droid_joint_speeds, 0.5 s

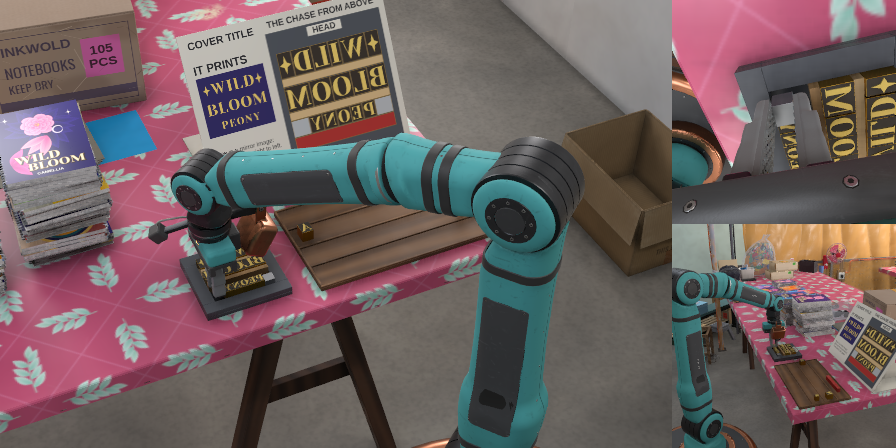R joints -37 -6 120 0 66 126, 463 306 45, 0 0 -100, 100 2 0, 16. Camera -857 647 1378, 69 -29 -66, -40 -92 -1

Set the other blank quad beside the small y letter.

[-0.01, 0.01, 0.03, -0.01, -0.04, 0.02, 0.89]
